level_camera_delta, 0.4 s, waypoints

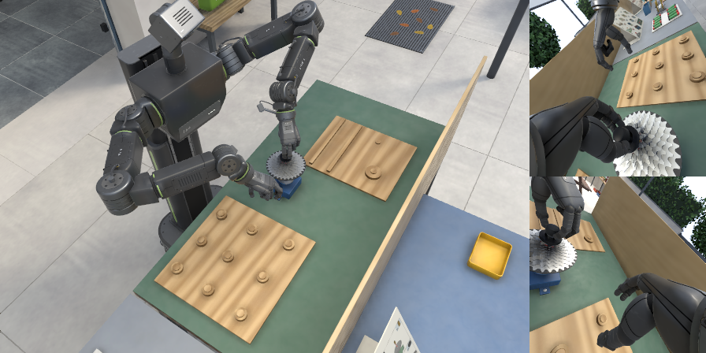R -47 1048 769, 0 100 0, 100 0 -4, 60, tips 12 3 105, 20 76 105, 5 76 105, -8 34 55, -18 33 50. L 23 1069 958, 0 100 1, -15 -1 99, 18, tips 12 -25 104, 20 -55 105, 4 -55 105, -8 -35 48, -18 -34 43. Base. Camera 1259, -3 78 63, 100 4 0

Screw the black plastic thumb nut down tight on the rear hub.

R499500499500498500499t500501500i500500500m500500500r500500499l499500500 L500499498498610501485t502491498i499505499m501505498r499499499l500500500 B500500500
